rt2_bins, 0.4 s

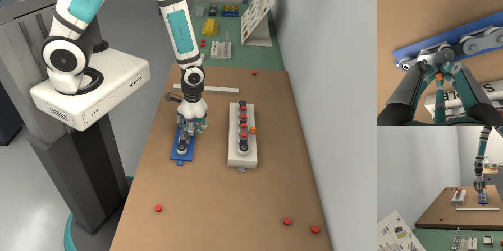R 335 219 911, 0 0 -100, 74 67 0, 12, tips 0 -14 147, 12 -3 146, 8 10 146, -9 12 147, -13 -4 146. Base. Camera 711 -401 1620, -39 61 -69, 85 53 0

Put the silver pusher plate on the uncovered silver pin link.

0 128 128 128 129 128 128 232 128 116 135 142 129 135 137 135 134 119 143 138 111 123 138 128 128 128
